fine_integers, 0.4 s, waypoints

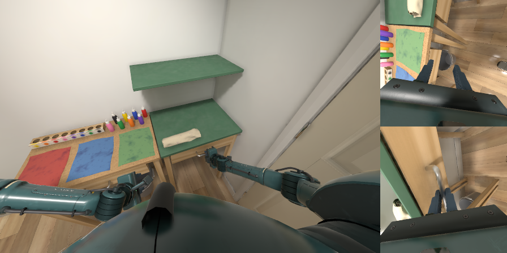R 546 -203 723, 76 14 -64, -63 -13 -77, 12. L 358 163 882, 58 -7 -81, -81 -14 -57, 49. Base. Head -10 45. Camera 109 -14 1437, 70 -12 -71, -17 -98 0
54588,-20260,72258,-18340,15133,-7191,1162,35846,16268,88172,-20144,17921,-7228,4882,0,0,0,-1754,7869

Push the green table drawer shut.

54685,-20368,72257,-18215,15210,-7221,13,35876,16262,88147,-20148,17924,-7221,4882,60,33,4,-1755,7853
